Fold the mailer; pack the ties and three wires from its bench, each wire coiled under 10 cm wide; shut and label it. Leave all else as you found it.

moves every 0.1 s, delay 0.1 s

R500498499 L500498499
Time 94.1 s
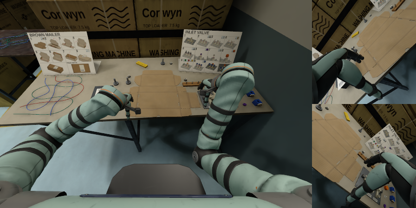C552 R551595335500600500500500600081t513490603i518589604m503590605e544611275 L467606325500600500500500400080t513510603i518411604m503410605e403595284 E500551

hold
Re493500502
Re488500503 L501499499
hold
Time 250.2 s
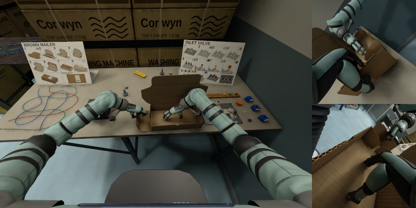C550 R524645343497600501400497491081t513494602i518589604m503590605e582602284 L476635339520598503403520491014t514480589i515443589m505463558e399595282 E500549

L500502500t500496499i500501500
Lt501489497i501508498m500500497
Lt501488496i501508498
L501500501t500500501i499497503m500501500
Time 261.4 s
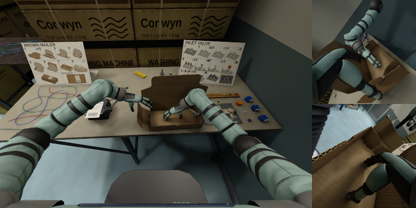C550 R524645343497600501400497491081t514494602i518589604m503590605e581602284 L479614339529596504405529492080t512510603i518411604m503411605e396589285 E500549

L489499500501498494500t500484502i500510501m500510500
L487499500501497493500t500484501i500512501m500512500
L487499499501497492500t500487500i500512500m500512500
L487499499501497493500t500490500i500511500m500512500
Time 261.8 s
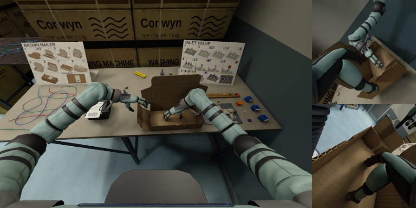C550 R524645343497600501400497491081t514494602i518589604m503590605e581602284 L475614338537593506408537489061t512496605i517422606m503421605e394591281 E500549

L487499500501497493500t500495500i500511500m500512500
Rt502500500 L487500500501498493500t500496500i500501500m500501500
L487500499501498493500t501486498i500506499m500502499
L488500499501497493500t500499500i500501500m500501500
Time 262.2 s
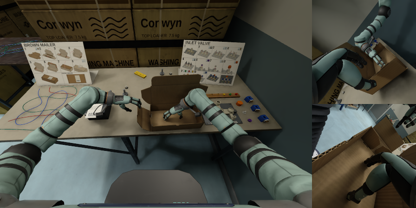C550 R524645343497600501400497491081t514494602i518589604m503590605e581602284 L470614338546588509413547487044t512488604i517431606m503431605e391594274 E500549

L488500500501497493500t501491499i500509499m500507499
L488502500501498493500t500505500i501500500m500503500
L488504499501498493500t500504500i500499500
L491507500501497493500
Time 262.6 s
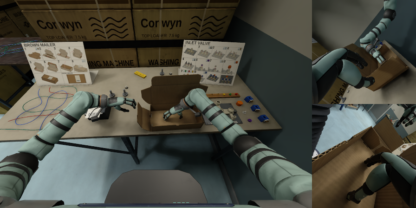C550 R524645343497600501400497491081t514494602i518589604m503590605e581602284 L464614338555583513419556484034t513483604i518437605m503435605e390598268 E500549

L493510500501497493500i500499500
L496511500501498493500
L499512500501498494500
L500516501501498496500
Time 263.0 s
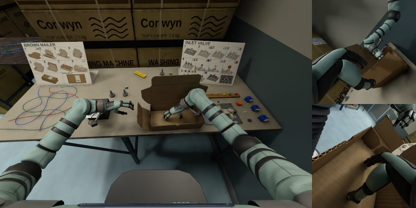C550 R524645343497600501400497491081t514494602i518589604m503590605e581602284 L462619337563576516426565482039t513487604i518435605m503434605e392603262 E500549

L500519501
L501521501
L501519501
Rm500500502 L500511501
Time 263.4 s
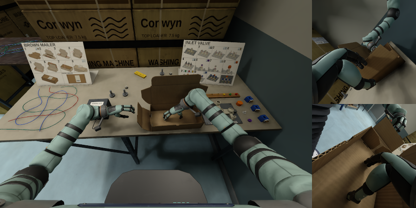C550 R524645343497600501400497491081t514494602i518589604m503590605e581602284 L462627338565574518428567482039t513487604i518435605m503434605e396607260 E500549

hold
L500500500
hold
hold
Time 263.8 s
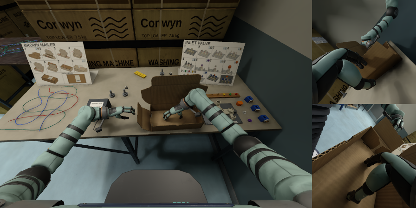C550 R524645343497600501400497491081t514494602i518589604m504590605e581602284 L462629337565574518428567482039t513487604i518435605m503434605e397608259 E500549

L500499501
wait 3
L513500503500502499500
L525500504501504497500
L530500505501505497500
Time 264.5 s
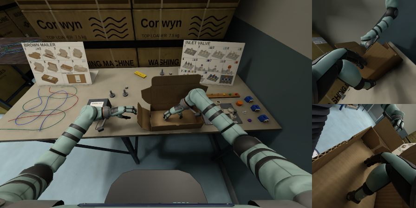C550 R524645343497600502400497491081t514494602i518589604m504590605e582602284 L466629338566573517428568484039t513487604i518435605m503434605e399609261 E500549

Rm499501501 L531499505500505497500t500501500i500499500m500499500
L535497506500506498500
L538496506500507499500t500503500i500497500m500497500
L536499506500507500500i500496500
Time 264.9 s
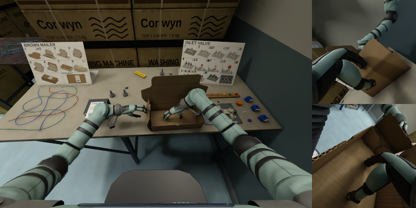C550 R524645343497600502400497491081t514494602i518589604m503590605e581602284 L481629340570571511430571491040t513487604i518434605m503434605e407610268 E500549

L531502506500505501500
L519503504500502506500
Rm499500502 L509504502499500511500
L504505501499500513500i500501500m500500501
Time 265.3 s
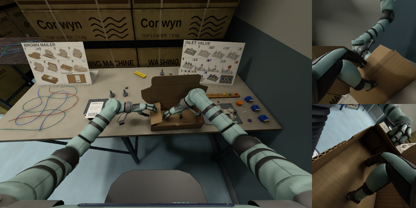C550 R524645343497600501400497491081t514494602i518589604m503590605e581602284 L492630342566575506426567495045t512489604i518431605m503432604e415609275 E500549

L504504501499500512500t500498500i500503500m500502501
L503505501499500512500t500494500m500501500
L502505501499500511500t501492500i500504500m500502500
L502505501499500511500m500501500
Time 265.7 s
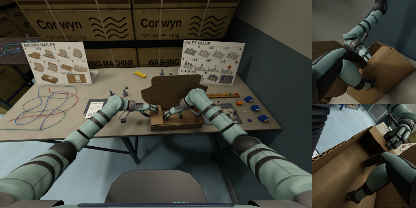C550 R524645343497600501400497491081t514494602i518589604m503590605e581602284 L493632342552585505415552494041t513487604i518433605m503433605e413606279 E500549

L502504501499500511500t500501500i500500501m500500501e495489511
L501505501499500511500t500496500i500504500m500502500
L500506501499500510500
L500505501499500508500t500494499i500505499
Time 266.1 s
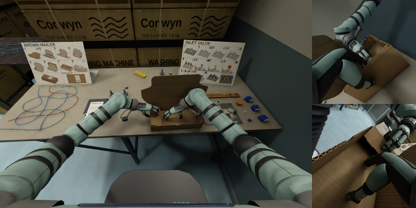C550 R524645343497600501400497491081t514494602i518589604m503590605e581602284 L493635342537593504408538493037t513483604i518435605m503433605e411601284 E500549

L499504501499500506500t500495499i500505499m500503500
L499503501500500504500t500495499
L498503500500500503500
L498504500500500503500i499504500m500502500
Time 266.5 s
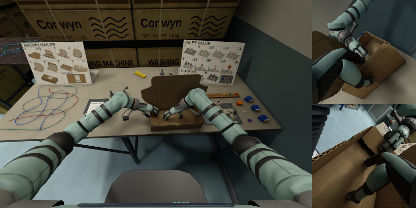C550 R524645343497600501400497491081t514494602i518589604m503590605e581602284 L492636342530595504405530493029t513479603i518438605m503436605e411599286 E500549

L498504501
L498504501499500503500t500498500
L498504500499500504500t500496500i500504500m500502500
L498505500500500505500t500495499i500505499
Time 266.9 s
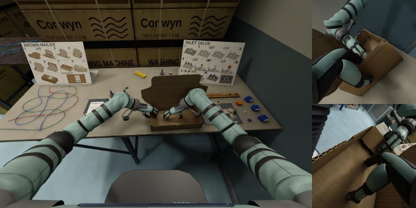C550 R524645343497600501400497491081t514494602i518589604m503590605e581602284 L491638342525597503404526493026t513477603i517439605m503438605e411599287 E500549

L498505501500500505500t501494499i500506499m500503499
L498504501499500505500t501494499i500507499m500504499
L498505500499500504500t500494499i500507499
L495507500500500503500t500494499i500508499m500504500
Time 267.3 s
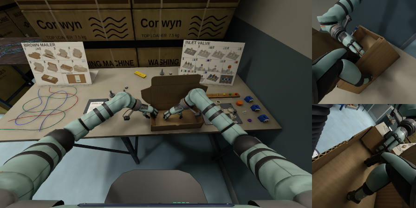C550 R524645343497600501400497491081t514494602i518589604m503590605e581602284 L491640342519598502402519493019t513472603i517441605m504440604e411597288 E500549

L494508500500500503500t500493498i500510498
Rm500499501 L495507501499500504500i500511498m500505499
L496506501499500505500t501495498i500512497
L497506501500500505500t501494498i500513496m500507498
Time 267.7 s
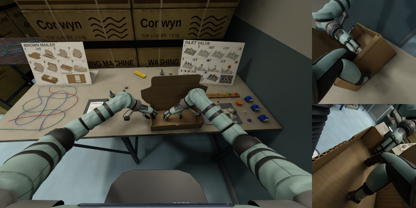C550 R523645343497600502400497491081t514494602i518589604m503590605e581602284 L489642342514599502401514492012t513468602i518443605m503442604e411597289 E500549

L498506501500500505500t501493498
Rm500498502 L498507501499500506500t501493498i499512497
L498507501499499507500t501492497i499512497
L499506501500500507500t501491497i499512497m500505499
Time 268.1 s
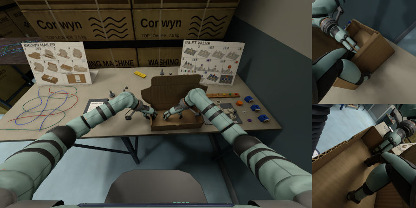C550 R524645343497600502400498491081t514494602i518589604m503590605e581602284 L489643342506600502400506492008t514466601i518446604m503445604e412595291 E500549

L499506500500500505500t501490496i499513496
L498505500499500503500t501488496i499513496m500505499
Lt501487495i500513496m500505499
Lt501486494i500514495
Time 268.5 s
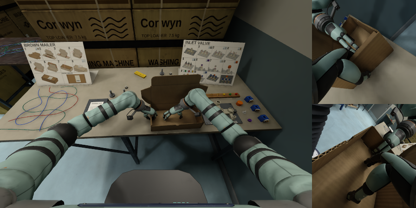C550 R524645343497600502400498491081t514494602i518589604m503590605e581602284 L489644342500600501400500492004t513465601i517448604m503447603e414594292 E500549

Lt501485493i500516494m501506498
Lt502484493m501507498
Lt502483492i499517493
Rm500497503
L499504500
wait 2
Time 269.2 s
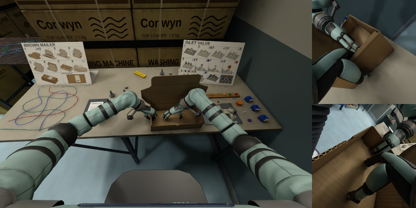C550 R524645343497600502400497491081t514494602i518589604m504590605e581602284 L489644342500600501400500492003t514465602i520449604m504448604e414594293 E500549

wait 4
Rm500497502
hold
R500508499
R499502499
R500492497m500497501
R501476494t499497501
R503463491t498496501m500500499
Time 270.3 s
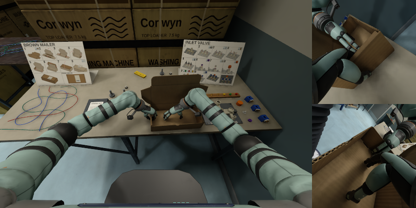C550 R524643342498600501400499491081t515494602i518589604m503588607e582602284 L489644342500600501400500492003t515465602i520449604m504448604e414594292 E500549

R503461487m500502499
R502462485t498499500e515489502
R501462484t499500500m500502499e514489502
R500469486 Li496517493
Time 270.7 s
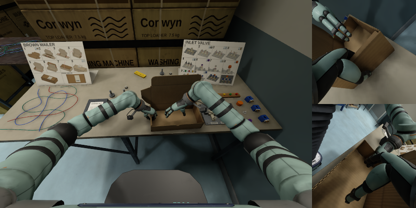C550 R525628337500600501400500491081t513490603i518589604m503589606e589597284 L489644341500600501400500492003t515465602i520449604m504448604e414594292 E500549

R500484492
hold
hold
hold
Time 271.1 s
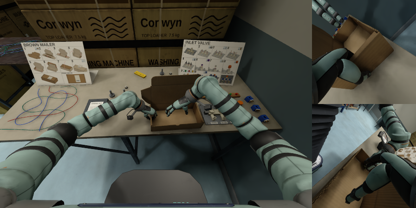C550 R525620334500600501400501491081t513489603i518589604m503590605e593594285 L489644341500600501400500492003t513465602i514449604m504448604e414594292 E500549

R499499500
hold
R499499501
hold
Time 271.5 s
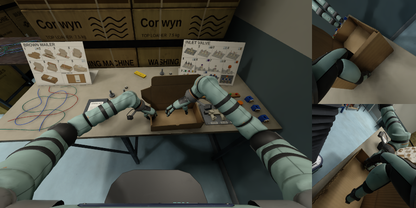C550 R525620334500600501400500491081t513489603i518589604m503590605e593594285 L489644341500600501400500492003t513465602i514449604m504448604e414594292 E500549

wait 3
Ri500498501
Rt514508502i501504499m500502500
Rt540533497i502517491m500513497 Lt501482492i503517493
Rt550558483i503524485m500523493
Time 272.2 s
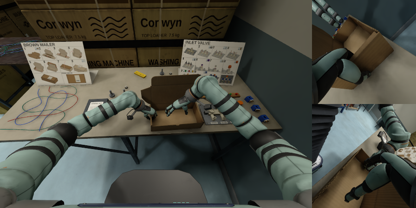C550 R525620334500600501400500491081t520493604i518591604m503591605e593594285 L489644341500600501400500492003t513465602i514449604m504448604e414594292 E500549

Rt534575466i504527479m500530487
Rt499571461i503517485m500523487
hold
Rt486519489i501500500m501506494
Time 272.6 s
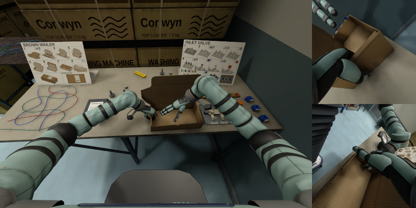C551 R525620334500600501400500491035t562573570i522619584m503622592e593594285 L489644341500600501400500492003t514465602i519449604m504448604e414594292 E500549

Rt494503500i499482513m501496503
Rt498492509i497440514m500457517
Rt492483516i495420486m500418500
Rt482476518i496437458m501419465
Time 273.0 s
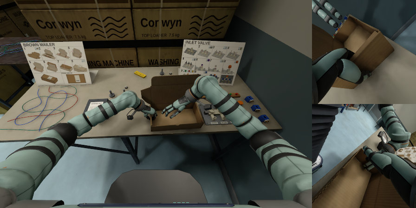C551 R525620334500600501400500491000t550580570i521581600m503601604e593594285 L489644341500600501400500492003t514465602i519449604m504448604e414594292 E500549

Rt481480512i498472456m502450451
Rt486486506
Rt493496500
Rt497496501m500500494
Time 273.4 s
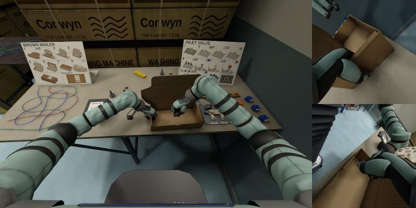C551 R525620334500600501400500491000t531558585i518535554m505534559e593594285 L489644341500600501400500492003t514465602i519449604m504448604e414594292 E500549

R497499500501500500500m500500496
R483501499507500501500
R467503498514501501500m500500498
R461504497517501501500
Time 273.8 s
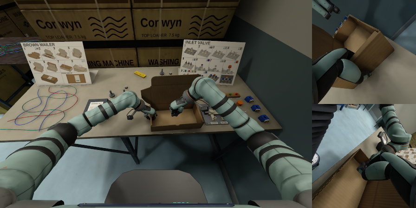C551 R520621334500600508400500491000t529555586i518535554m505533554e591596285 L489644341500600501400500492003t514465602i519450604m504449604e414594292 E500549

R459503497517500501500e473522491
R459504497517500502500
R461507497516501502500
R465517496510501501500
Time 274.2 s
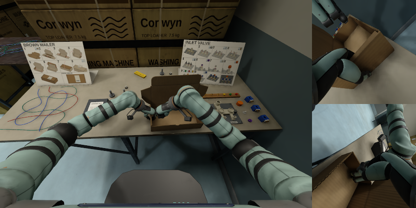C550 R503623334498595532400500492000t529555586i518535554m505534554e580605281 L489644342500600501400500492003t514465602i519449604m504449604e414594292 E500549

R471525497
R484524498
R495518499
R501513499
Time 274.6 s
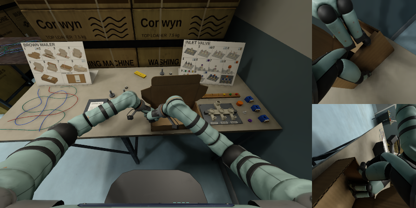C550 R493632333497593537400500493000t528556584i518535554m505534554e571610278 L490644342500600501400500492003t514465602i519449604m504448604e414594292 E500549

R504514500
R505513501t502498503
R504512501
R503511500t502497504
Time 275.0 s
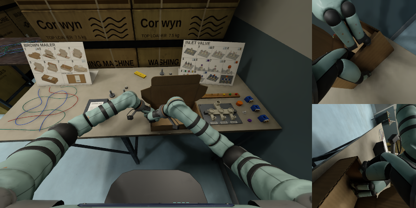C550 R494633334496593537400499493000t527558581i518536553m505534554e572610277 L489645342500600501400500492004t514465602i519449604m504448604e414594292 E500549

Rt503496505
Rt503495506
Rt503495507
Rt504494508i499500500
Rt504493508
R502510500t504492509
R501505500t505491510i500499499e498504496
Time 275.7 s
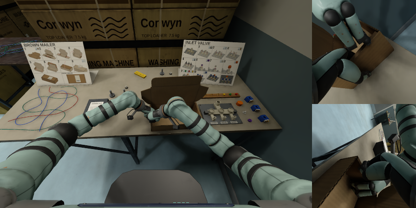C550 R494633334496593536400499493000t528558581i517536553m505534554e572610277 L489645342500600501400500492004t514465602i519449604m504448604e414594292 E500549

R500499500
R500494500t505490511
R502491500t504490509 Lt500487494i498513494m500505498
R502493499t502491507 L499501499t500496498i499505498m500502499
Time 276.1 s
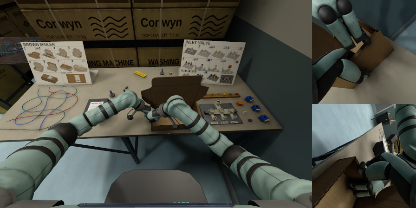C551 R494631333497593537400500493000t531555587i517536552m505534553e572610278 L490644341500600501400500492003t514465602i519449604m504448604e414594292 E500549

Rt501494503i500500501 L499499500t500501500i501500500m500499500
Rt499497500 L500498500t500502500i501499500m500499500
Rt499499500 L500496500t500502500i501499500m500498500
Rt498500500 Lt500502500i500498500m500498500
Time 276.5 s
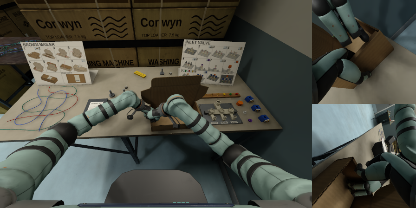C551 R494629333498593537400500493000t532549591i517536553m505534553e572610278 L489644341500600501400500492007t514467602i519447605m504446605e414593292 E500549

Rt498501499 Lt499507501i500496500m500495500
Rt498501499 Lt499509501i499494500
Rt498504496 Lt499509501
Rt499505496 Lt500507501i499499500m499500500
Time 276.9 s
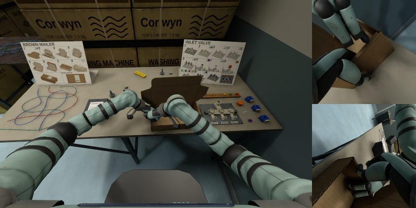C551 R494630333498593537400500493000t530550590i517536553m505534553e572610277 L489644341500600501400500492017t513472603i519443605m504442605e414593292 E500549

Rt499505496 Lt500504501
hold
Lt500501501
R501499499
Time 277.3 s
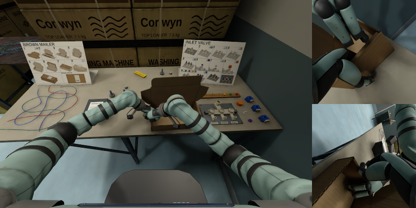C551 R494630333498593537400500493000t529554586i517536553m505534553e572610277 L489644341500600501400500492024t513479604i518442605m503442605e414593292 E500549

R501499498 L501498498
R501498498
hold
hold
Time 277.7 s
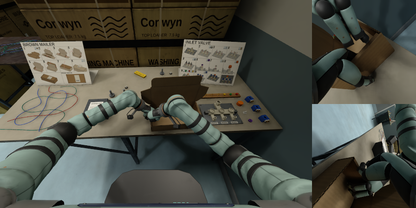C551 R495629333498593537400500493000t529554586i517536553m505534553e572610277 L490643341500600501400500492024t513479605i518442605m503442605e414593292 E500549

hold
R516485502
R533474504
R544478506e531489499
R549488508e531491493 L501495499
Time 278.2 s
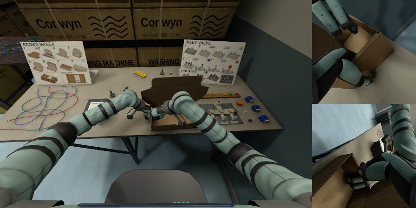C551 R502624334498593538400500493000t529554586i517536553m505534553e579607278 L490643341500600501400500492024t513479605i518442605m503442605e414593292 E500549

R550495508e532492490 L500477499
R550499508e530492489 L500457499
R550500509e528491488 L500448498
R550500509e525490488 L497449496
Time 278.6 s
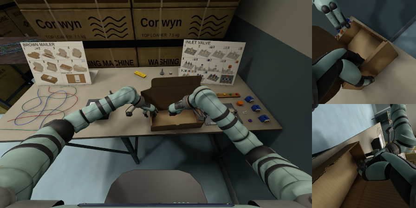C551 R523621337497593538400500492000t529554586i517536553m505534553e592604274 L490634341500600501400500492024t513479605i518442605m503442605e411589294 E500549

R549500508e523490488 L484459488
R549500508e521490490 L471469478
R549499508e518490491 L464474472
R546501508 L465476473
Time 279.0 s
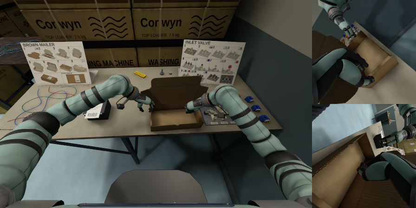C551 R545622342497593538400500492000t529554586i517536553m505534553e602600268 L483616336500600502400500492024t513479605i518442605m503442605e401580294 E500549

R535515510 L478485483
R524528512 L492495494
R512525509
R503517503
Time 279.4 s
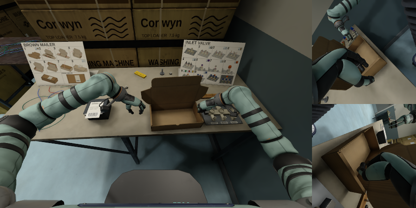C550 R561629347497593538400500492000t529554586i517536553m505534553e605599267 L474610330500600502400500492024t513479605i518442605m503442605e391576289 E500549

R499509499
R497508498 L499499498
R496510499t501498503
R496511499t502498503
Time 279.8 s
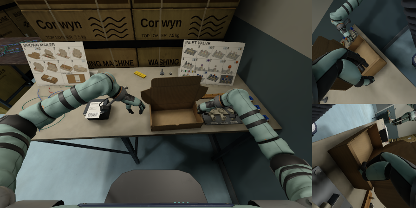C550 R562633348497593538400499493000t527557583i517536553m505534553e604600267 L474610330500600501400500492024t513479605i518442605m503442605e391576289 E500549

hold
R496510499t503498503
hold
Rt504498504
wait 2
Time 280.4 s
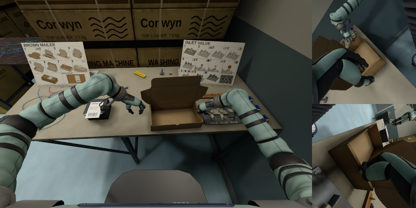C550 R562633348496593537400499492000t527556582i517536553m505534553e604600267 L474611330500600501400500492024t513479605i518442605m503442605e391576289 E500549

Rt505498505
Rt505497505
Rt505497506 L498499501
Rt506496506
hold
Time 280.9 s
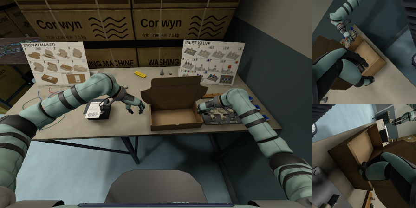C550 R562633348496593537400499492000t528556583i517536553m505534553e604600268 L473611330500600501400500492024t513479605i518442605m503442605e391576289 E500549

Rt506495507
Rt506495507
R497510499t507494508 L496497499500499500500t500503500i499497501m500497501
R498503499 L479491495500496500500t500509500i499491501m500491501
R500495498t507493508 L460486490500492500500t500514500i500486500m500486500
